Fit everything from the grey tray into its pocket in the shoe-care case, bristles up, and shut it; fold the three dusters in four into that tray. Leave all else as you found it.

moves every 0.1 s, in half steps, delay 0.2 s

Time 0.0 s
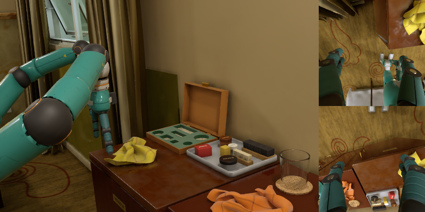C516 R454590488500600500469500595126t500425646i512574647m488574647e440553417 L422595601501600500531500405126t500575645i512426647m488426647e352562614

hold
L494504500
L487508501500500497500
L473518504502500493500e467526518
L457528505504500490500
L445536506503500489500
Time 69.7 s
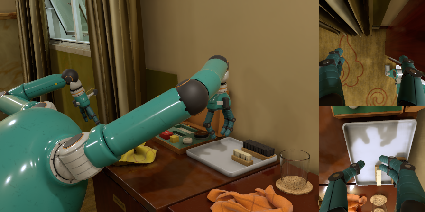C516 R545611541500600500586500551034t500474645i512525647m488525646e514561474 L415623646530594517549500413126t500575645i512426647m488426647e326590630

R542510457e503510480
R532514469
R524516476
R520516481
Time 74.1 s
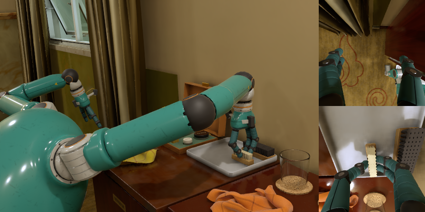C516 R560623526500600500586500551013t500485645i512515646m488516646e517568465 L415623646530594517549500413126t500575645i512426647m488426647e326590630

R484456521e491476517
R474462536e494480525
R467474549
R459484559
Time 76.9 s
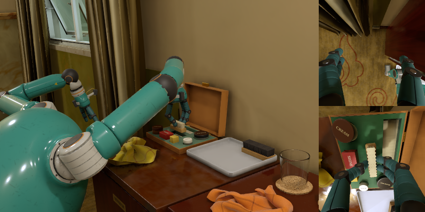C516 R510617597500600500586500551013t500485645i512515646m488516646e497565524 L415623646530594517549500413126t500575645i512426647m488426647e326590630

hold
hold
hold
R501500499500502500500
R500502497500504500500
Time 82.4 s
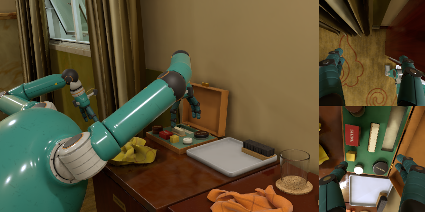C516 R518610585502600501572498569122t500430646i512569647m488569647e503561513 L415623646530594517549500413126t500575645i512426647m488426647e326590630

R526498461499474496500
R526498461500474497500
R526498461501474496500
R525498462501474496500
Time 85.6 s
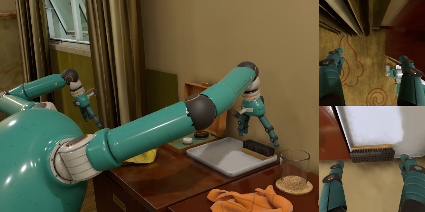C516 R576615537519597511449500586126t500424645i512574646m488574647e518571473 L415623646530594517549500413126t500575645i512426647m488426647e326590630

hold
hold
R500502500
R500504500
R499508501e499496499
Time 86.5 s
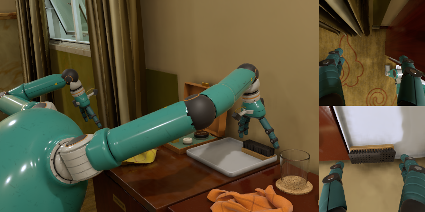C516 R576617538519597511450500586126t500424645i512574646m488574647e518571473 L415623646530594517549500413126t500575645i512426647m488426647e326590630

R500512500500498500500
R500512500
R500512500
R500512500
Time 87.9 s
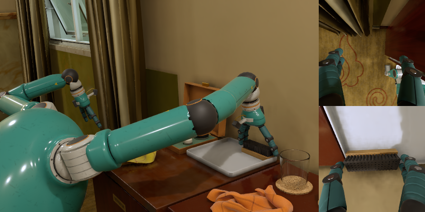C516 R575624538519597512449500586126t500425646i512574646m488574647e519574472 L415623646530594517549500413126t500575645i512426647m488426647e326590630

Rt500505500m500495500
Rt500504500i500495500m500496500
Rt500504500i500495500m500496500
Ri500495500m500496500
Rt500503500i500501500m500496500
Rt500500501i500498500m500499500
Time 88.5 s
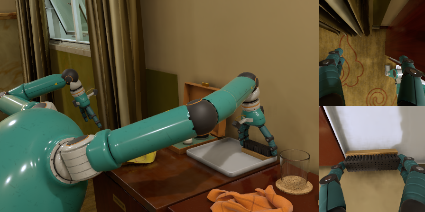C516 R575624538519597512449500586119t500431646i512567647m488567647e519574472 L415623646530594517549500413126t500575645i512426647m488426647e326590630

Rt500507502i500493502m500496501
Rt500513503i500488502m500490502
Rt500516503i500487503m500488503
Rt500516502i500486502m500487502
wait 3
R500496500
R500490500
R497480500
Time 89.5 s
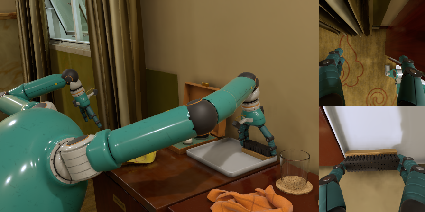C516 R575624538519597512449500586113t500434646i512564647m488564647e519574472 L415623646530594517549500413126t500575645i512426647m488426647e326590630

R494470500
R484464501
R473462504
R459464506
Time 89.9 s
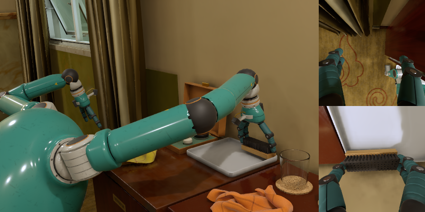C516 R575620538519597512449500586113t500434646i512564647m488564647e519572472 L415623646530594517549500413126t500575645i512426647m488426647e326590630

R447468515e490476487
R442478526e492476497
R441486537e493480510
R441492543
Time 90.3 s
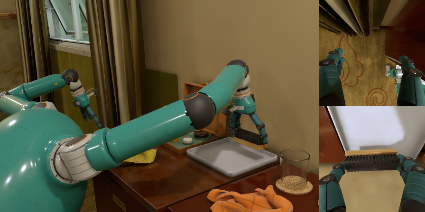C516 R567612540520597512449500586113t500434646i512564647m488564647e517568470 L415623646530594517549500413126t500575645i512426647m488426647e326590630

R443496547
R447496551
R452498554
R458498560
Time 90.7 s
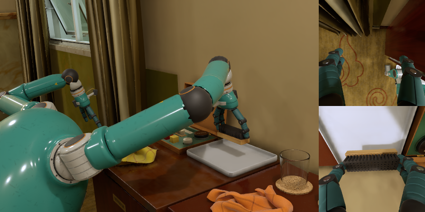C516 R554610549520597512449500586113t500434646i512564647m488564647e516565473 L415623646530594517549500413126t500575645i512426647m488426647e326590630

R462498564e491490554
R463500566
R462500564
R462500564
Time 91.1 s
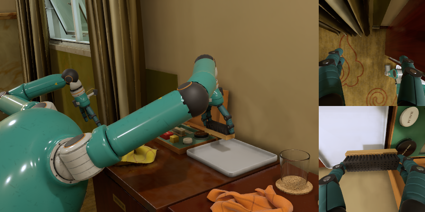C516 R545610561519597512449500586113t500434646i512564647m488564647e515563483 L415623646530594517549500413126t500575645i512426647m488426647e326590630

R465498564
R463498566e479496562
R463500566e475494560
R463500566
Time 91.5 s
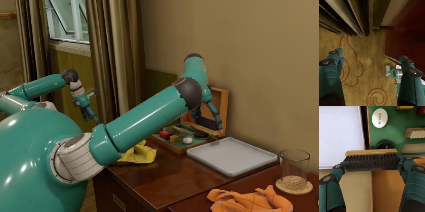C516 R537610573519597511449500586113t500434646i512564647m488564647e512563496 L415623646530594517549500413126t500575645i512426647m488426647e326590630

R463500566
R463500566
R465500564
R465502562
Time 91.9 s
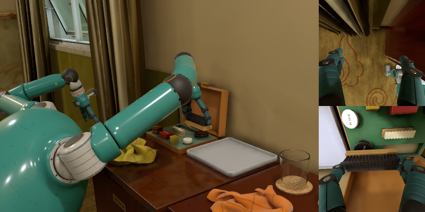C516 R529610589519598511449500586113t500434646i512564647m488564647e506563510 L415623646530594517549500413126t500575645i512426647m488426647e326590630

R466504560
R472510552
R479514542
R488520528
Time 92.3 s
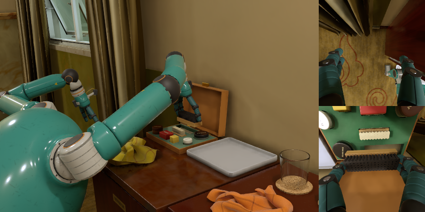C516 R521611603519598511449500586113t500434646i512564647m488564647e498566524 L415623646530594517549500413126t500575645i512426647m488426647e326590630

R493522518
R497522508e496502507
R499518504e500502500
R500512500e506504497
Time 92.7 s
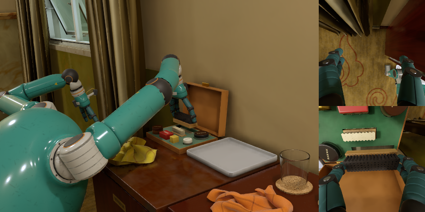C516 R518614609519597512449500586113t500434646i512564647m488564647e493569530 L415623646530594517549500413126t500575645i512426647m488426647e326590630

R501510499
hold
hold
hold
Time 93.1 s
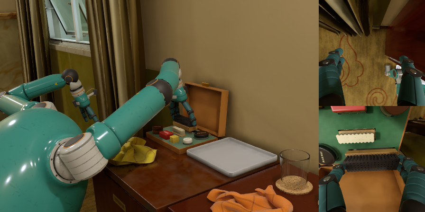C516 R518618610519597512449500586113t500434646i512564647m488564647e493570530 L415623646530594517549500413126t500575645i512426647m488426647e326590630

hold
R500502503
R500504503
R500508503
R501508501
R500510500
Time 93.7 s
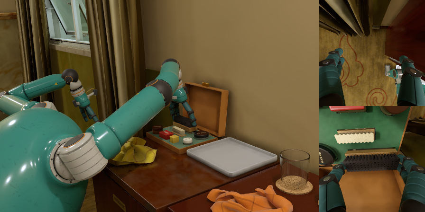C516 R518618610519597512449500586113t500434646i512564647m488564647e493570531 L415623646530594517549500413126t500575645i512426647m488426647e326590630

R500510500
R500510500
R500510500
R500510500
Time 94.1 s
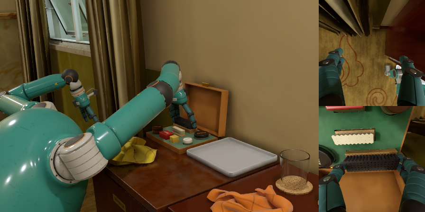C516 R518620611519597512449500586113t500434646i512564647m488564647e493571531 L415623646530594517549500413126t500575645i512426647m488426647e326590630

R500508500
R500506500
R500504500
hold
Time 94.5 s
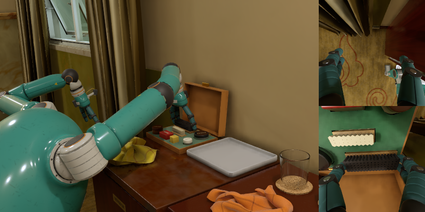C516 R518622611519597512449500586113t500434646i512564647m488564647e494572530 L415623646530594517549500413126t500575645i512426647m488426647e326590630

R500502500
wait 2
Rt500512503i500491502m500490502
Rt500504501i500497501m500497501
Rt500499500i500501500m500501500
Rt500498500i500502500m500502500
Rt500497500i500503500m500503500
Rt500496500i500504500m500504500
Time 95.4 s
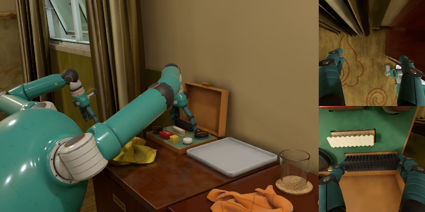C516 R518623611519597512449500586117t500432646i512566646m488566647e494573530 L415623646530594517549500413126t500575645i512426647m488426647e326590630

Rt500496500i500505500m500504500
Rt500498500i500503500m500503500
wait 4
R499490499
R497482497
R497472497
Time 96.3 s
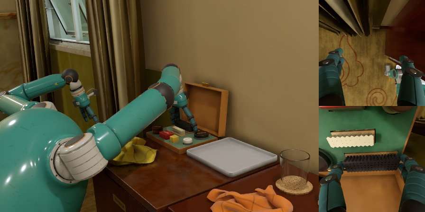C516 R518623611519597512449500586126t500427645i512571646m488571647e494573530 L415623646530594517549500413126t500575645i512426647m488426647e326590630

R497468497
R496470499
R496478499
R497488500
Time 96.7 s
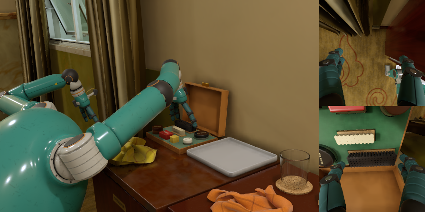C516 R517619610519597512449500586126t500427646i512571646m488571647e493570530 L415623646530594517549500413126t500575645i512426647m488426647e326590630

hold
R500500500
hold
Rt500505500i500495500m500496500
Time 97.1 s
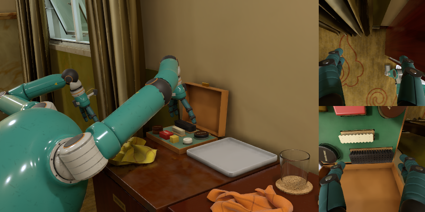C516 R517615610519597512449500586126t500427646i512571646m488571647e493569530 L415623646530594517549500413126t500575645i512426647m488426647e326590630

R497494497501504499500t500512500i500487500m500488500
R493488493503508497500t500512500i500488500m500488500
R489478486506514497500t500509500i500488500m500489500e510472476
R483468480509518497500t500506500i500488500m500489500
R478462477509522497500t500505500i500488500m500489500
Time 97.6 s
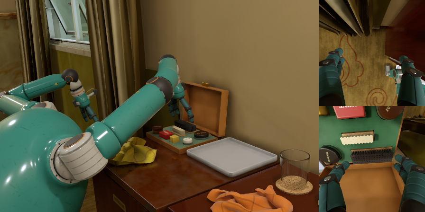C516 R516613609521597512452499588103t500439646i512559647m488560647e493568529 L415623646530594517549500413126t500575645i512426647m488426647e326590630

R479462478509524497500t500505500i500488500m500489500
R485464481511526497500t500507500i500488500m500489500
R493468484513526499500t500508500i500488500m500489500
R499474490511526500500t500509500i500488500m500488500
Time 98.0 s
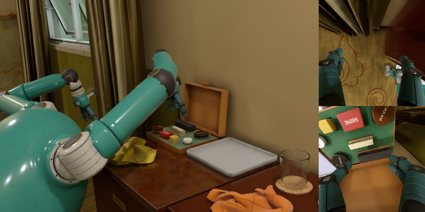C516 R512606605525596515465495594086t500445646i512547647m488548647e496560522 L415623646530594517549500413126t500575645i512426647m488426647e326590630

R503478494511526500500t500509500i500488500m500488500
R506480494514526500500t500509500i500494500m500488500e500482486
R509480494514526500500t500509500i500495500m500495500
R507480496514524500500t500511500i500496500m500495500
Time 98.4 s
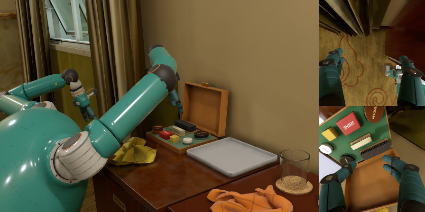C516 R512600603530594519487485598059t500456646i512531647m488533647e496556518 L415623646530594517549500413126t500575645i512426647m488426647e326590630

R507480496514524500500t500512500e510502490
R507480496513526502500t500502499i500497499m500495499
R507482496513526502500t500506498i500494498m500493498
R507480496514526500500t500503499i500499499m500498499e504496490
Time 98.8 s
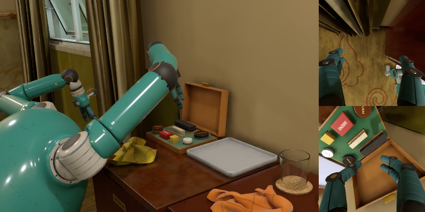C516 R513595602533592523505474596041t500469646i512527647m488527647e497554515 L415623646530594517549500413126t500575645i512426647m488426647e326590630

R506480494514526500500t500509498i500496499m500497499e509504492
R509480494514526500500t500512498i500494499m500494499e507502493
R507480496513524499500t500500501i500503501m500503501
R507480496513524499500
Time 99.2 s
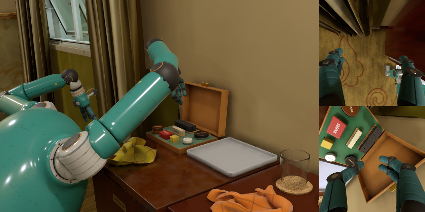C516 R515591601537589525524464590031t500474644i512523645m488523645e499554513 L415623646530594517549500413126t500575645i512426647m488426647e326590630

R506482494513526502500
R507480496513526502500i500502501
R509480497514526500500e503506500
R511478500514526500500m500501500
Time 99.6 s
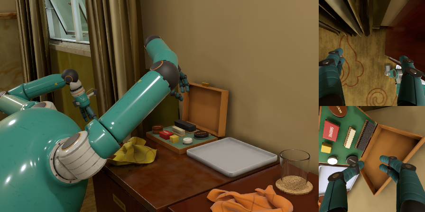C516 R517587600542587526540456580035t500473645i512526646m488525646e499553512 L415623646530594517549500413126t500575645i512426647m488426647e326590630

R518478502514524503500
R523472506516524502500
R528472509516524502500
R531472512515524505500
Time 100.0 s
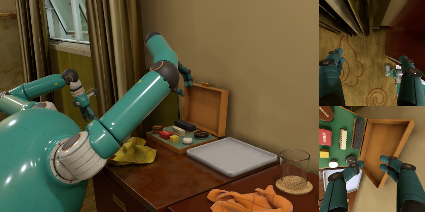C516 R520582600546585527555449566036t500473645i512526647m488526646e498553512 L415623646530594517549500413126t500575645i512426647m488426647e326590630

R531474512515522505500
R531478512514520503500
R529482513513518502500
R527492513507512502500
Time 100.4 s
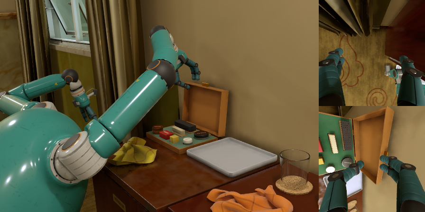C516 R527576602548583529567444550036t500473645i512526647m488526646e496552515 L415623646530594517549500413126t500575645i512426647m488426647e326590630

R522502512503506500500
R522508512
R522510512
R520510512
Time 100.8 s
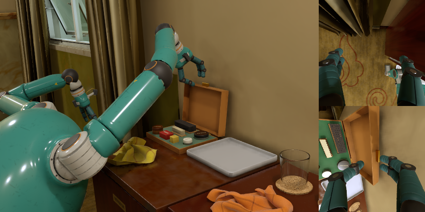C516 R532574605549582529571443542036t500473645i512526647m488526646e494553519 L415623646530594517549500413126t500575645i512426647m488426647e326590630

R518510510
R513506507
R508504506
hold
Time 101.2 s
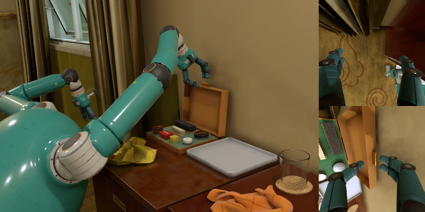C516 R536577607550582529571443542036t500473645i512526647m488526646e492556522 L415623646530594517549500413126t500575645i512426647m488426647e326590630

hold
hold
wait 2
R501504501501500499500
R501508501503500497500
